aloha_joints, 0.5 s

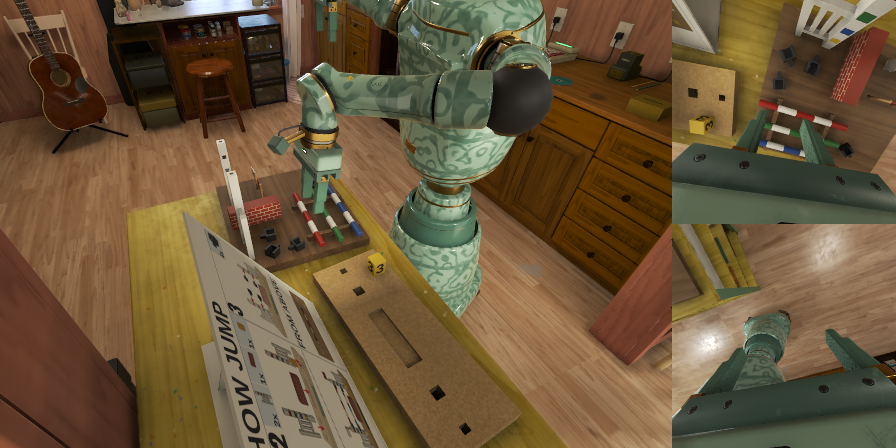R joints 125 58 -75 128 -110 140 -157, 337 -237 286, 0 0 -100, 0 -100 0, 110. L joints 118 52 -110 102 120 -94 85, 534 288 117, 14 4 -99, 13 -99 -2, 48. Torso joints 272. Base. Camera 675 860 559, -24 -72 -65, -95 32 -1
[2.061, 0.913, -1.914, 1.787, 2.093, -1.640, 1.479, 0.43, 2.178, 1.013, -1.305, 2.226, -1.926, 2.447, -2.741, 1.00, 0.272, 0.000, 0.000, 0.000]

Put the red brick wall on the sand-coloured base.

[2.001, 0.620, -1.863, 1.610, 1.979, -1.553, 1.555, 0.43, 2.177, 1.013, -1.304, 2.226, -1.924, 2.447, -2.740, 1.00, 0.272, 0.000, 0.000, 0.000]
